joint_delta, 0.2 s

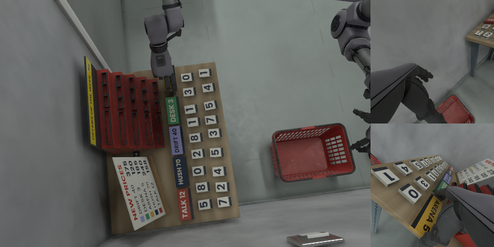R joints -59 39 114 19 -16 4, 158 -396 13, -1 -4 -100, 94 33 -2, 96, tips 14 1 125, 28 128 112, 5 121 122, -11 33 67, -26 32 63. L joints -12 -3 138 -2 -99 5, 334 257 187, -17 -8 -98, -98 -10 18, 96, tips 15 12 123, 26 -105 124, 5 -106 125, -16 -106 122, -40 -102 103. Torso joints 541. Base. Camera 590 -263 1101, -22 -3 -98, -13 99 0

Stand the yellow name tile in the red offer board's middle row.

R485516503454513562497t500512501i500500500m500488504r500500500l500500500 L500499500499500499500
